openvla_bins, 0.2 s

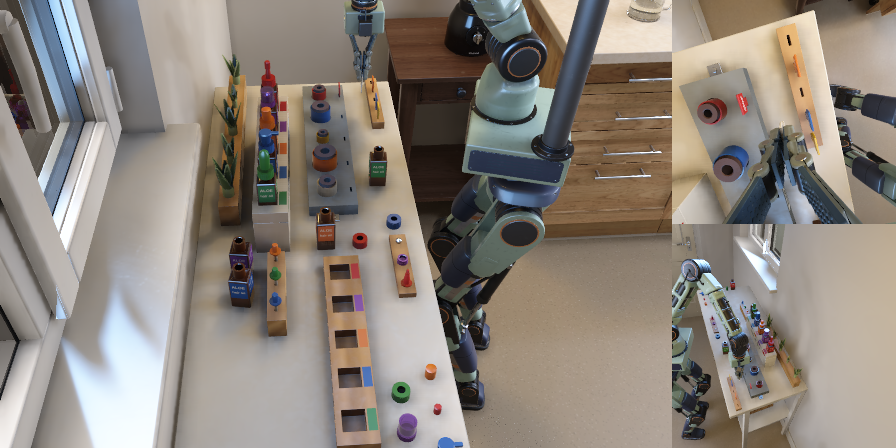R 67 -397 1758, 0 71 70, 100 -4 5, 2. Base. Camera 1067, 0 -72 -69

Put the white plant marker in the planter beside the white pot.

124 152 101 128 128 128 0 128 128 128
